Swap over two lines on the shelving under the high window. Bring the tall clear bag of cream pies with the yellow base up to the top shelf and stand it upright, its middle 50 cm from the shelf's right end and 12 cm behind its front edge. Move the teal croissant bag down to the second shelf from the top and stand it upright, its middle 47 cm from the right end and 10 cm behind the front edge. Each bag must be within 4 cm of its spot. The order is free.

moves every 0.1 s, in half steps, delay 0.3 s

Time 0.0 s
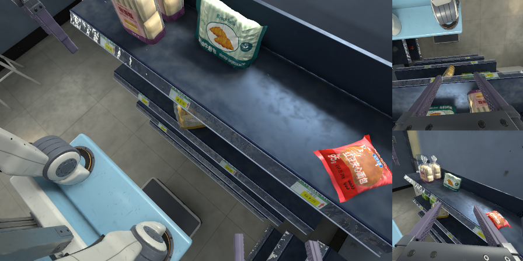C569 R521572236509535593600496492080e456550219 L421577332500600500424500565080e387550278

hold
R501502510500498500500
R505508525500496500500
R511516552500492500500
R518524577498488500500
R521530600498482502500
R525536614498480502500
R526538623498480502500
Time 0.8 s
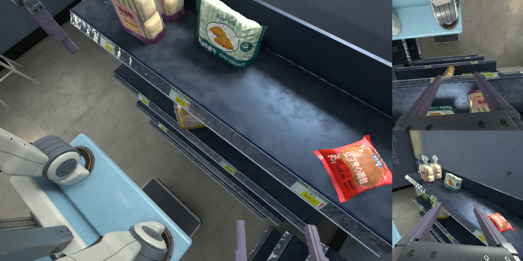C569 R522574240506535593600496495080e456550219 L421577332500600500424500565080e387550278

R527540625498480500500
R525538625500480500500
R527538625500480500500
R527538625498480500500
R527538625498480500500
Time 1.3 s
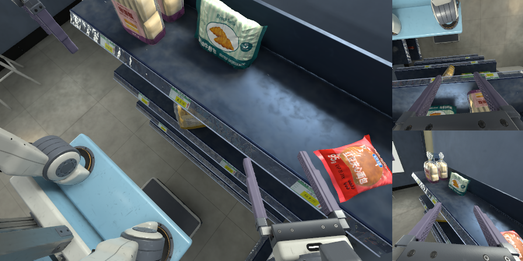C569 R528582265492537593599497510080e461550218 L421577332500600500424500565080e387550278

R525538625498480502500
R525540625500480502500
R525540625500480502500
R525538625500480500500
R525538627500480500500
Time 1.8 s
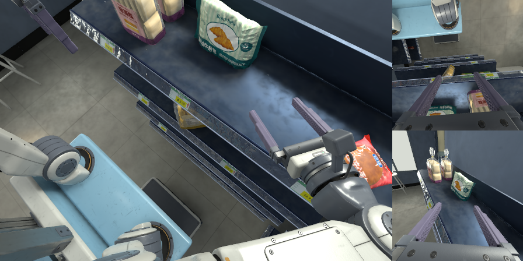C569 R535591296474538589596498528080e478553223 L421577332500600500424500565080e387550278

R525538627500480500500
R525538625500480502500
R526538621498482502500
R521534608498484502500
R518528591500486500500
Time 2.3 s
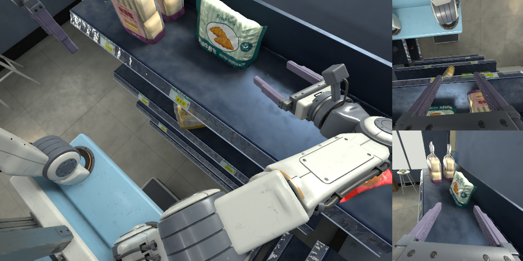C569 R540600325460539583590499544080e499564238 L421577332500600500424500565080e387550278

R512520562502490500500
hold
R503502510
hold
hold
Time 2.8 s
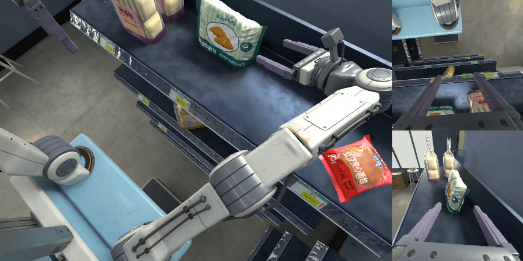C569 R544606345450540577584500555080e514586255 L421577332500600500424500565080e387550278

R500502502
R495502509
R487506520500498500500
R477514537500496500500
R467518552500496500500
